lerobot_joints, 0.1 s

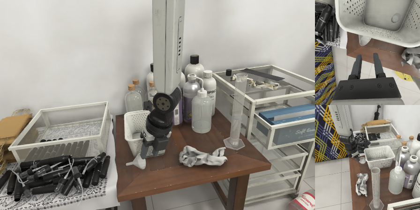R joints -19 108 68 8 -16 40, 499 129 76, 33 8 -94, -44 -87 -23, 28. Camera 201 476 460, 53 -72 -46, -83 -56 -8
{"j1.pos": -19.3, "j2.pos": 108.2, "j3.pos": 67.6, "j4.pos": 7.7, "j5.pos": -15.5, "j6.pos": 40.2, "grip.pos": 41}

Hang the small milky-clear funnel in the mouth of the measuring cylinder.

{"j1.pos": -20.1, "j2.pos": 110.7, "j3.pos": 66.6, "j4.pos": 8.9, "j5.pos": -25.1, "j6.pos": 43.5, "grip.pos": 41}
